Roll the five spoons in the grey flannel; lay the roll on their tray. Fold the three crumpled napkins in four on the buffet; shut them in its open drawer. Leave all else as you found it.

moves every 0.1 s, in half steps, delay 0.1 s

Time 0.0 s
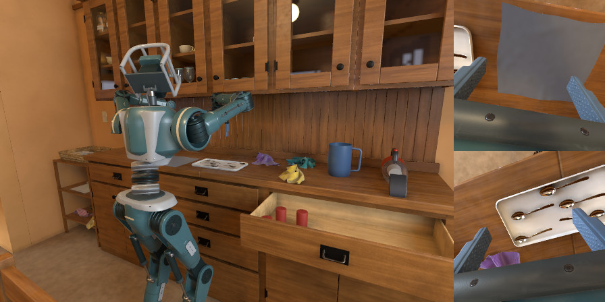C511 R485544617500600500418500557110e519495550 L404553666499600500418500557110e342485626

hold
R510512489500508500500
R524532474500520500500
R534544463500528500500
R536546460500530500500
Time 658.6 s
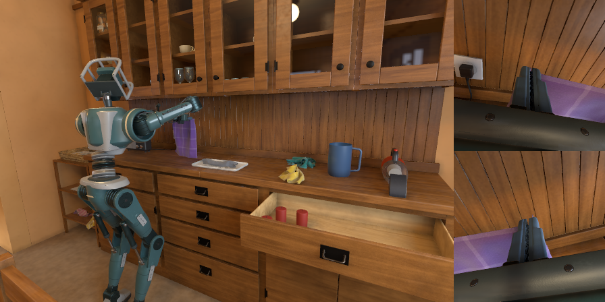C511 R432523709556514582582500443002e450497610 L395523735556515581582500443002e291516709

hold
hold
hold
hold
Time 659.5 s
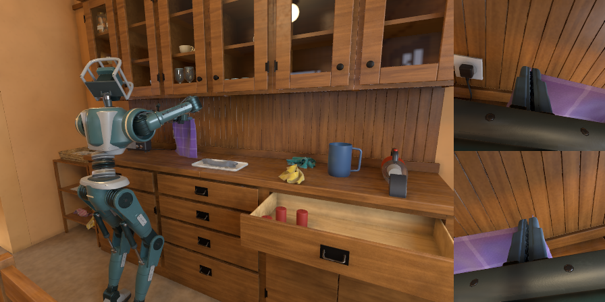C511 R432523709556514582582500443002e450497610 L395523735556515581582500443002e291516709

R491514482490502506500 L488516485492498507500
R485518477487502509500 L483520476488500510500
R480522472484500510500e498488495 L479524471486500511500
R480524470482500509500 L479524471483498512500
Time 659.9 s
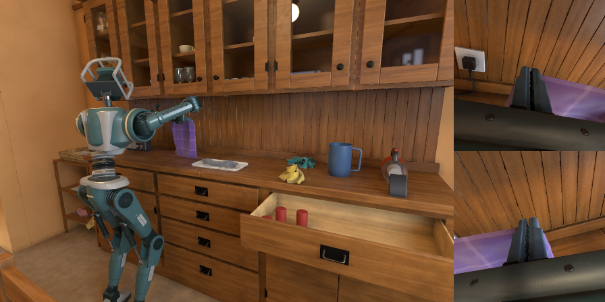C511 R430526706555521581582501443002e451496609 L392526732555521581582500443002e290516709

R479526467481500511500 L478524469482498513500
R478526464483500512500 L476524463482500513500
R476524463482500513500 L474524462482500513500
R475524461480500512500 L472526461480498512500
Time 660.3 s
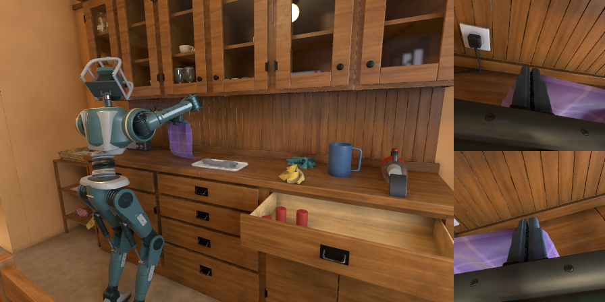C511 R425531699553535577583500444002e451495608 L387531725553535577582500443002e288515708

R472522461480500512500e498490495 L474524462480498512500
R473524460480502512500e497490496 L472526461480500512500
R473526460480502512500e499494497 L472526461482500513500
R473528460480500512500e499498497 L473528460482500513500
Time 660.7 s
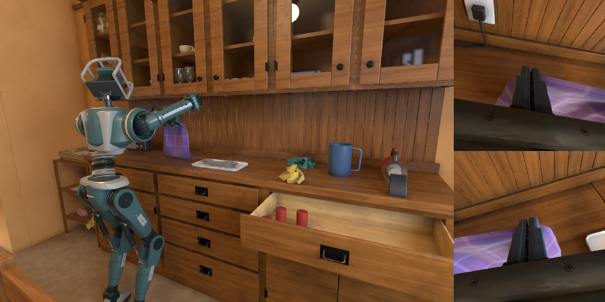C511 R419536690549551571582500443002e451493607 L382536716549551571583500444002e287514708

R473530460480500512500 L473530460479500514500
R473530460480500512500 L471532459479498514500
R471532459479500514500 L471532459479498514500
R473532460479500514500 L473532460479500514500
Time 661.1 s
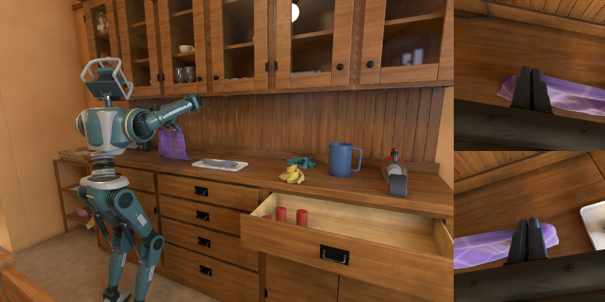C511 R413542681543565562582500443002e451493606 L375542707542565563583500444002e286514708

R472532457479500514500 L471532459479500514500
R472534457479500514500 L471532459479500514500e500502500
R473534460478500513500 L471534459479500514500
R473536460477500515500e501504503 L473534460478500516500
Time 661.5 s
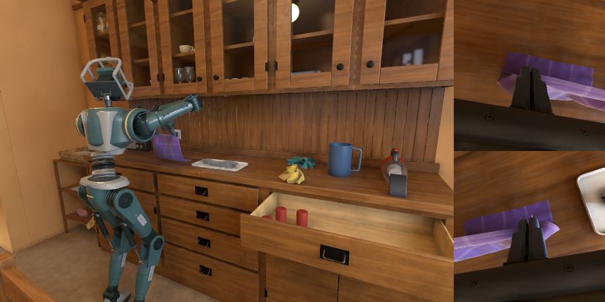C511 R407549672535578552582500443002e452495607 L369549698535578552583500444002e286515709

R473536460477500515500 L472536461477500515500
R473536460477500515500 L472536461477500515500
R472536461477500515500 L472536461477500515500
R475536461477500515500 L473536460476500517500
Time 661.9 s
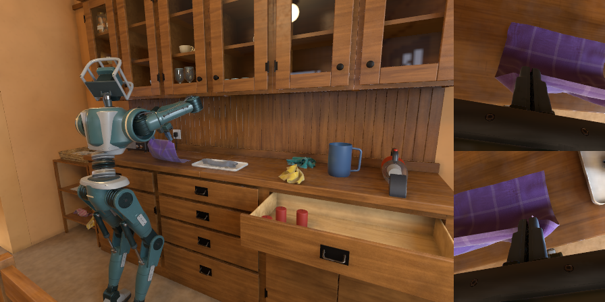C511 R401557664526589537582500443002e452497608 L363557689526589538583500444002e286518709

R475534461477500515500 L475536461478500516500
R474534462477500515500 L476534463478500516500
R478532469480500512500 L478532469479500514500
R480532472483500512500 L480532472483500512500
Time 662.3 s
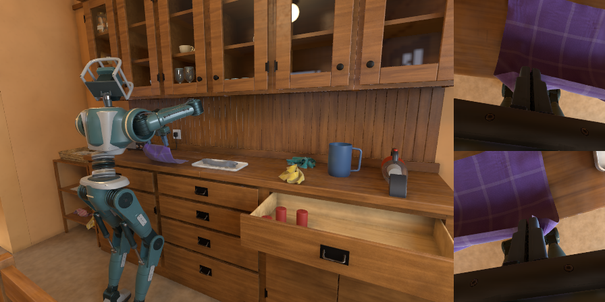C511 R395565655515597521582500443002e453502609 L358565681515596522583500444002e287522709

R482530473483500512500 L482532473483500512500
R484530474483500512500 L482530473483500512500
R485528477486500511500 L483528476484500510500
R485526477486500511500 L484526478487500509500
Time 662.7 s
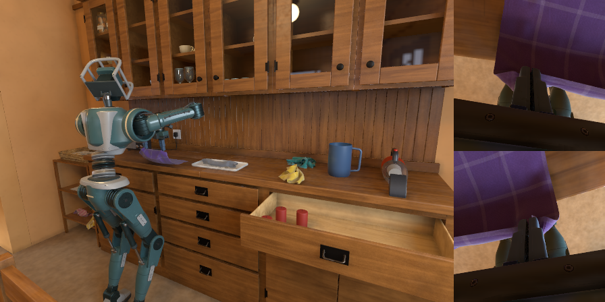C511 R391571649506599508582500443002e454506610 L354572675506599509583500444002e287526709

R488520480489500508500e502512501 L488520483489500508500
R495512488493500505500e497500501 L492512489493500505500
R496506494e500500500 L496506494
hold
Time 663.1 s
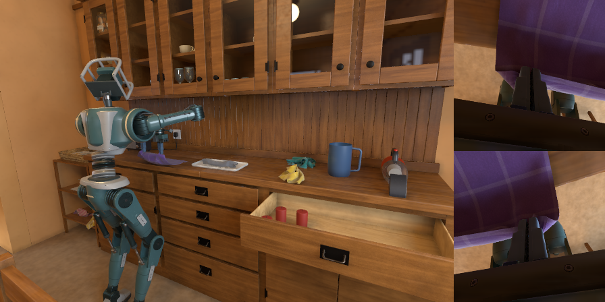C511 R388576645500600500582500443002e454509610 L351576671500600501583500444002e286529708

hold
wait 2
R504500506 L502500505
R507502513 L507500513
R514502521 L512502521500498500500
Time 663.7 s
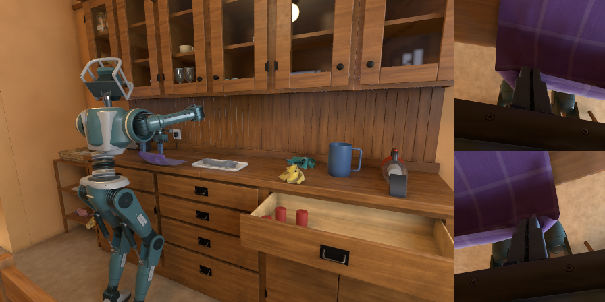C511 R388576646500600500582500443002e454509610 L351576671500600500583500444002e286529708

R519502530500498500500 L517502529
R524502537 L522502536
R526504542 L524502541
R527504545501498498500 L526502542e506494501
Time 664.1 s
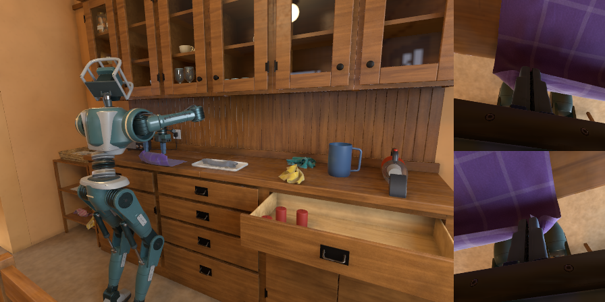C511 R392576652500600500583500444002e454510610 L355577677500600500583500444002e287529708

R527504545 L526504542500498500500e511490501
R525510544 L524510541e506498501
R524516541500498500500 L523516539
R525518539 L523518539
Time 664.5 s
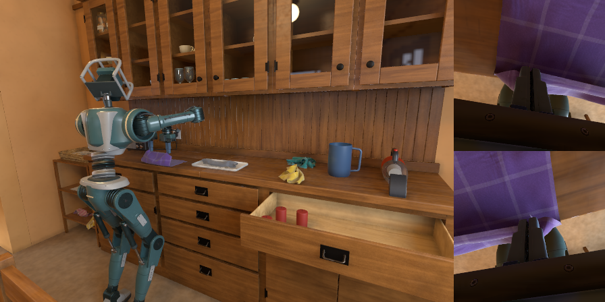C511 R398578661500600500583500445002e453512612 L360578686500600500584500445002e289529708

R523518539 L522520536
R521518538 L520518535500498500500
R520518535500498500500 L519516534
R519516530 L517516529
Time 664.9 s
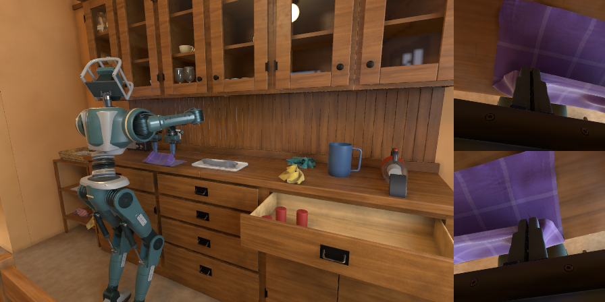C511 R403582670500600500584500445002e452514614 L365582694499600500584500445002e291530708

R516516526 L515518523
R513516522 L512518521
R513516522 L512518521501498498500
R512516524 L512516521
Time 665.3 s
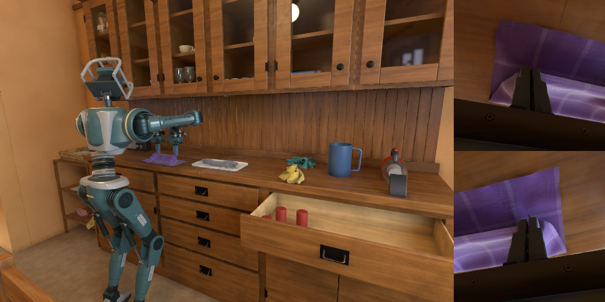C511 R407586675500600500584500446002e451517617 L368586700499600500584500446002e294532708

R512516521500498500500 L512516520
R510514516 L510512516
R506510510 L506508510
R504504506 L503504504
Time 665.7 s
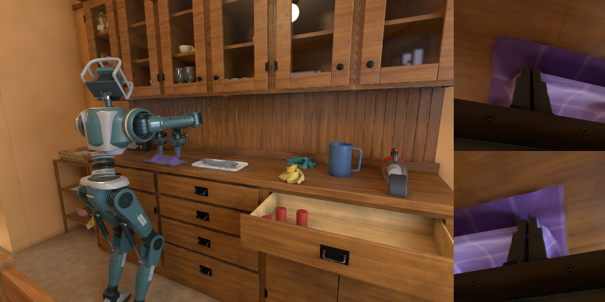C511 R409589680500600499585500447002e450519619 L371589704500600500584500446002e296533707

hold
hold
hold
R504500506 L505502507
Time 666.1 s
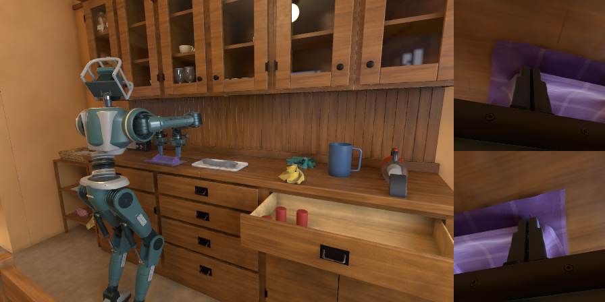C511 R410590681500600500585500447002e450519619 L371590704500600500584500446002e296534707

R510502512502500501500 L511504514499498502500
R512506517 L513506518
R512508520 L512508520
R508512520 L512510517
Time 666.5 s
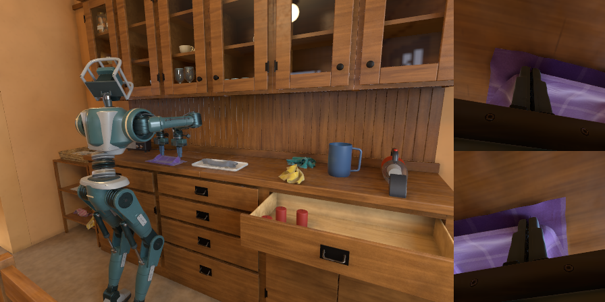C511 R412590683500600500585500447002e449520620 L373591707499600500585500447002e298534707

R502514514 L512514513
R499514511 L508514506
R498512508 L505514503
R497512505 L504512502
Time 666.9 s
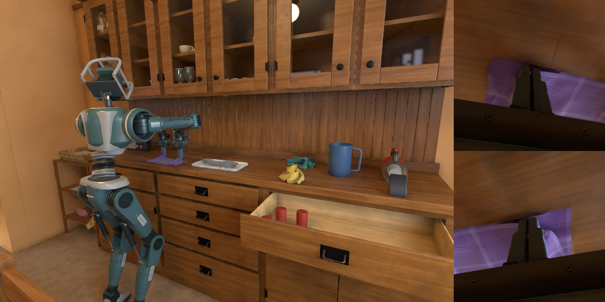C511 R413593686500600500585500447002e448522622 L375593710499600500585500447002e301535706

R499512502500502500510 L501512503500500500510
R503510499 L499508502
R505506498500500500516 L499506502500500500518
R506502496 L496502503
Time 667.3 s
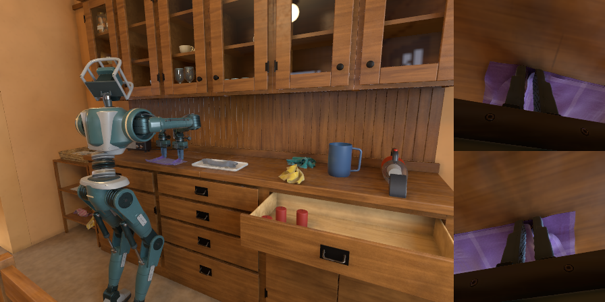C511 R413596687500600500584500446016e447523622 L376595710499600500585500447016e301536706

R507500495500500500511 L494500504500500500511
R508500493e505492494 L491500504
R511500492500500500512 L491500504500500500511
R513500493 L490500506
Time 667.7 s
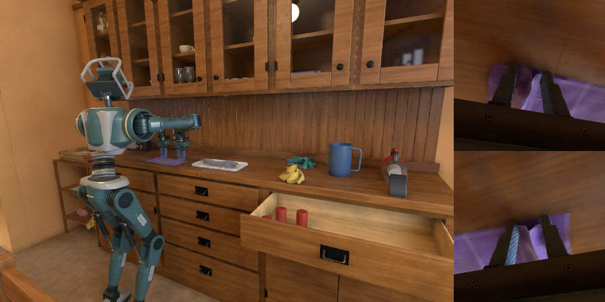C511 R414596686500600500584500446036e448522621 L374596711499600500585500447036e300536706

R513500493500500500511 L489500508500500500511
R511500492 L489500508
R511500492500500500509 L487500507500500500509
R513500493 L488500505
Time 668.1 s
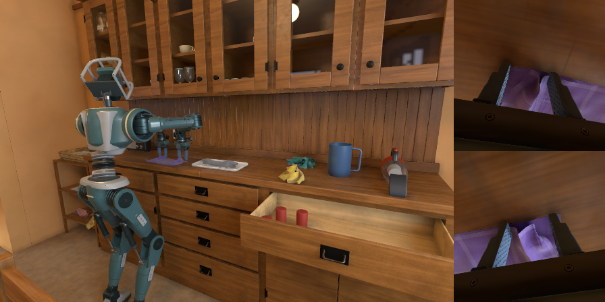C511 R417596684500600500584500446056e450522619 L372596713499600500585500447056e298536707

R510500494 L490500506
R507498495 L493498505
R507494495 L493496505
R506488496 L496490504
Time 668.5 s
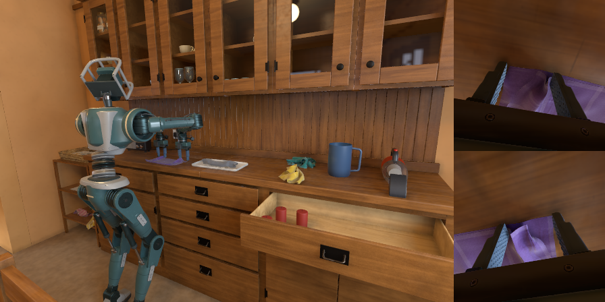C511 R419595683500600500584500446060e451522617 L370596714499600500585500447059e296536707

R504482497 L496482503
R501474498 L498472499
R499466497 L499464497e494478504
R496462496 L498462495e494476504
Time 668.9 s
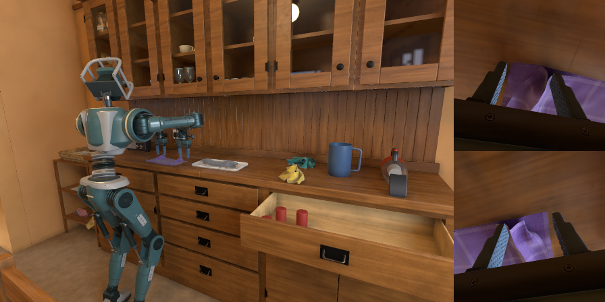C511 R419591682500600500584500446060e452520616 L369591714500600500585500447059e295534707

R492464494 L497464492
R494472495 L499472493
R495482497 L499482493
R496490500 L499490497
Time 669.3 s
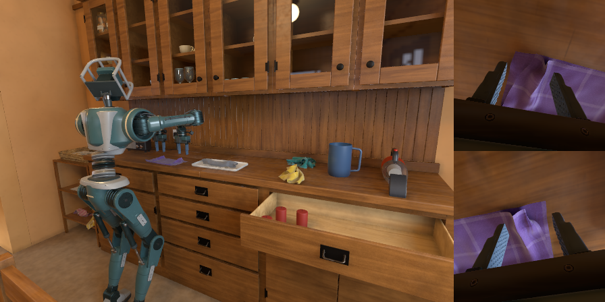C511 R418584681500600500584500446060e452516615 L369584713499600500585500447059e294530708

L500496500
R500500500
hold
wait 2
R500500500500500500496 L499500497500496500496
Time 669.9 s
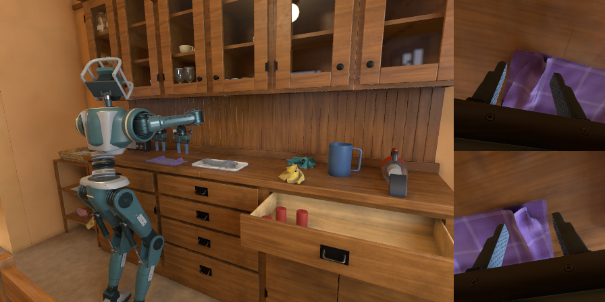C511 R418583681500600500584500446060e452516615 L369583712499600500585500447059e294530708

R499500502 L496500496500488500500
R496502503 L493500492500478500500
R494502504 L490500488500472500500
R493502505 L489500486500468500500
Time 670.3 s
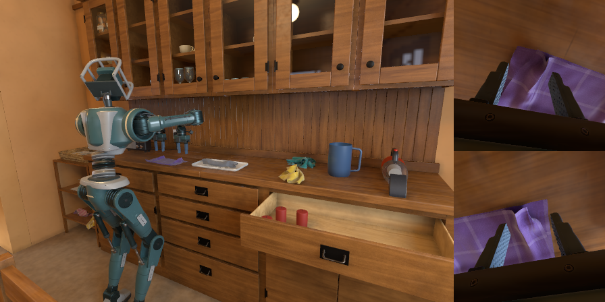C511 R417583681500600500584500446056e452516615 L368583711499600500590500457055e293530708

R495500506 L489498486500464500500
R495500506 L488498485500464500500
R495502506 L488500485500464500500
R493502505 L488500485500464500500
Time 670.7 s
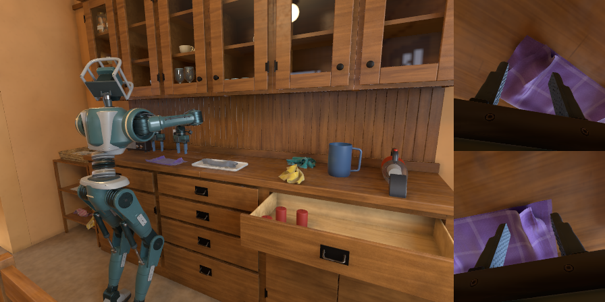C511 R416583683500600500584500446056e451516617 L365583708500600500598500482055e291531708

R494502504 L489500486500464500500
R494500504 L489500486500464500500e488496501
R495500506 L488500483500464500500
R495500506 L488498483498464499500
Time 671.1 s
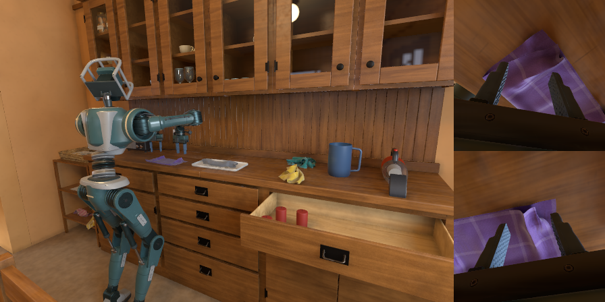C511 R415584684500600500584500446056e450516618 L363583705500600500600500510055e288531708

R493502505 L488500485498464499500
R493502505500502500500 L488500485500464500500
R495502506 L489500486500464500500
R496502504 L489498486500464500500
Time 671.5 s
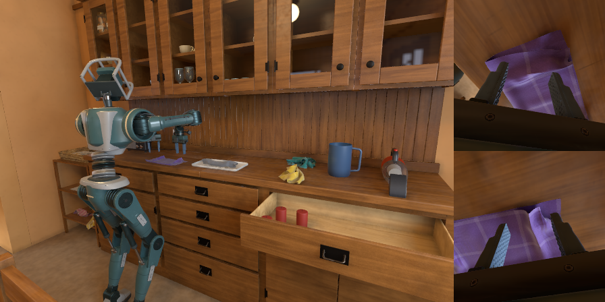C511 R413584685500600500584500445056e449517619 L360583701500600500593500536055e285532708

R495502506 L489498486500464500500
R493500505 L488500485500464500500
R493500505 L488500485500464500500
R496502504 L488500485499464502500
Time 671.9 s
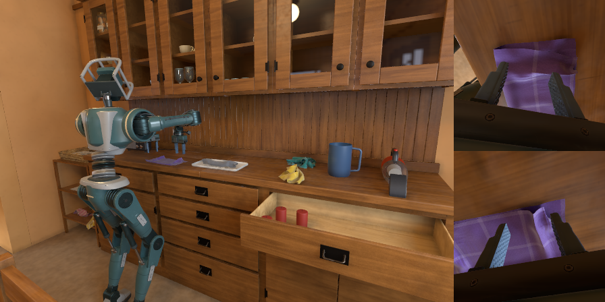C511 R412584686500600500584500445056e448517621 L357582698500600500580499560055e283533708

R496502504 L489500486499464502500
R495502506 L489500486500464500500
R493502505498500499500 L491498487500464500500
R491502504 L496500485498464499500e496500500
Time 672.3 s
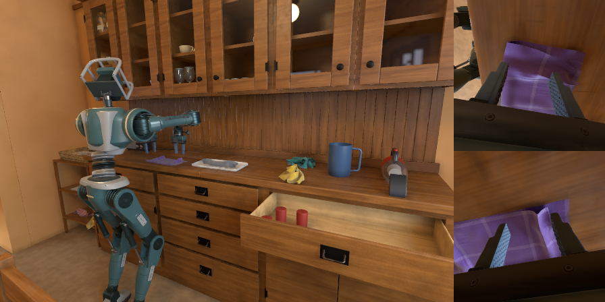C511 R411585687500600500584500445056e447517622 L355582695500600501561500579055e282533708

R491502504 L504502484498464499500e502498501
R492502507 L507502486500464500500
R490502506 L507502486500464500500
R490502506 L507504486500464500500
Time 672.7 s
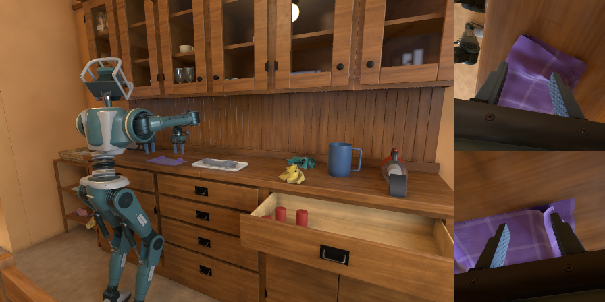C511 R409585688500600500584499445056e446517624 L356583692500600500537500593055e282534708

R490502506 L507504486500464500500
R490502506 L507504486500462500500
R490502506 L507502486500462500500
R490502506 L507502486500464500500
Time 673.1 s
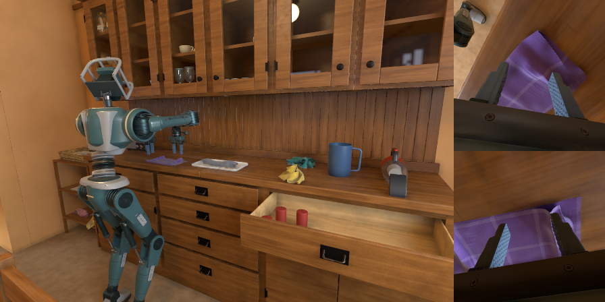C511 R407586690500600500584499445056e444518626 L357583688500600500510500600055e284535707

R490502506 L507502486500464500500
R490502506 L507504486498464499500
R491502504 L507504486498464499500
R491502504 L505502485500464500500
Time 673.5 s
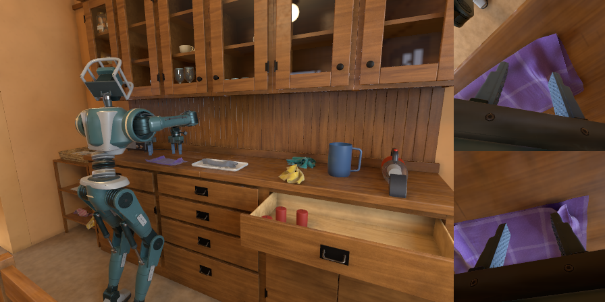C511 R405586691500600500584499445056e443518628 L359584685500600500482500598055e287537707

R490504506 L505502485500464500500
R490504506 L507502486500464500500
R490502506 L506504487500464500500
R490502506 L506504487500464500500
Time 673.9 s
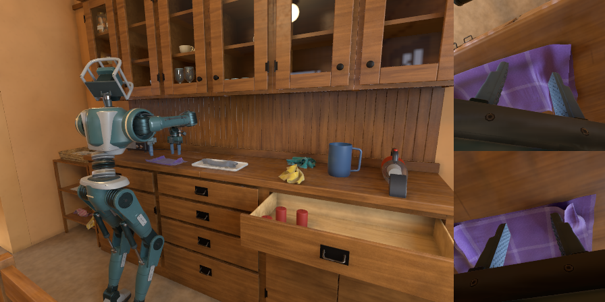C511 R403587692500600500584499445056e441519629 L360584682500600500457500590055e289538707

R490502506 L507502486500464500500e512502499
R490502506 L507502486500464500500e512502499
R490502506 L507504486500466500500e512502499
R490504506 L515508483498474499500e520508496
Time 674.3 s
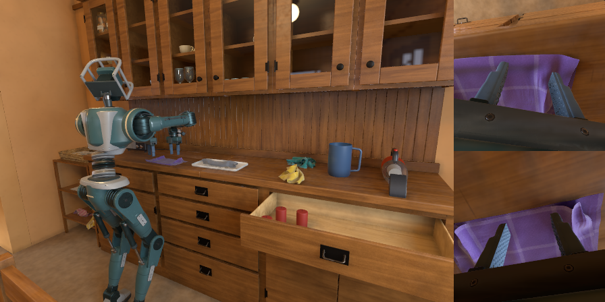C511 R400587694500600500584499445056e439519631 L362585679500600501434500575055e292539707

R487508507 L529510479498480499500
R485512508 L540516473500482500500
R482512509 L545520469500482500500
R482512509 L541518471500482500500
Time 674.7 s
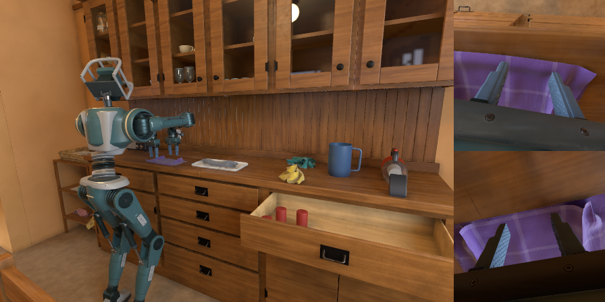C511 R398589695500600499584499445056e437520633 L368588674500600500423500563055e299542705

R487512509 L537516476500486500500
R490512506 L526516484500490500500
R494514504 L513516491
R497518501 L504518496
